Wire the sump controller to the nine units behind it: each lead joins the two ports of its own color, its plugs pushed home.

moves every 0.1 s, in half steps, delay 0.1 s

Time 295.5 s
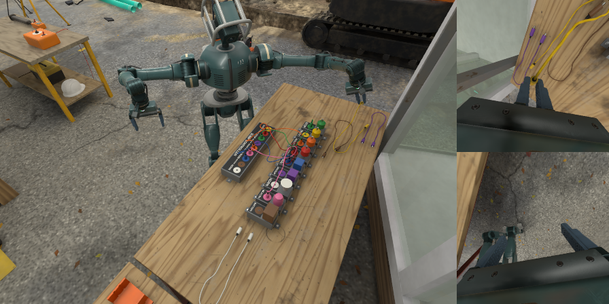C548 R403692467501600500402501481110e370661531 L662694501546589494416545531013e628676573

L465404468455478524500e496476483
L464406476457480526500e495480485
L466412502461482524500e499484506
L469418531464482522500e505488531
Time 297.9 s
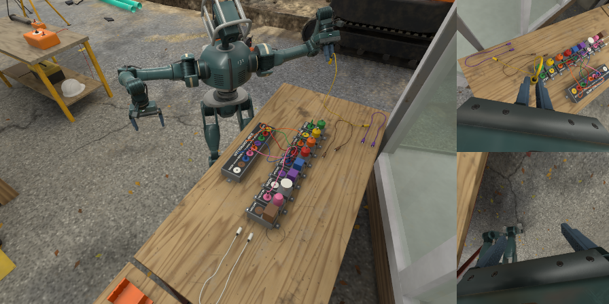C548 R403692467501600500402501481110e370661531 L623656537517577438404499473013e623676615

L478512482502500498500
L461524466505500494500
L445534452505500492500
L430544439507500493500
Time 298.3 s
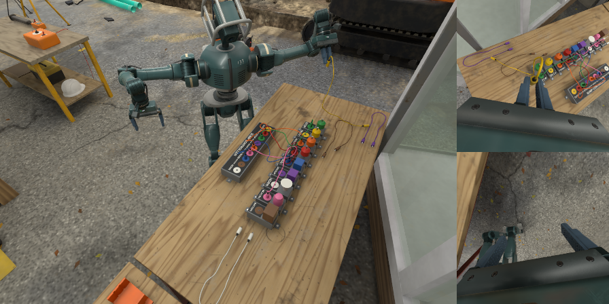C548 R403692467501600500402501481110e370661531 L620658535518577439404501473013e624675613

L423548432509500491500
L426546436507502493500
L437540445505502494500
L454528461504502496500
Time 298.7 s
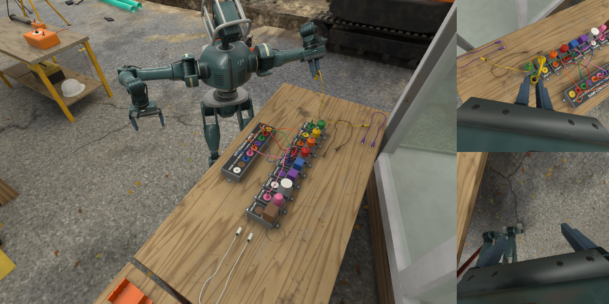C548 R403692467501600500402501481110e370661531 L602669520523579443404509474013e628672598

L470516477
L487508491
hold
L500500500
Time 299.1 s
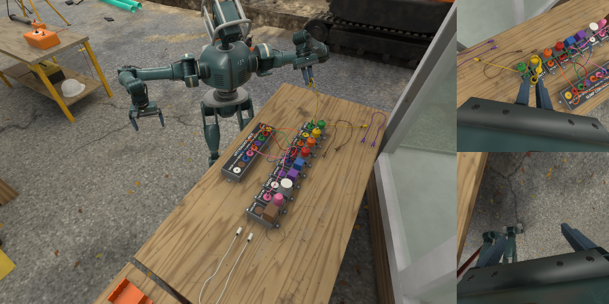C548 R403692467501600500402501481110e370661531 L595674514523580445404511475013e629672587

hold
hold
B499500501
B495501511
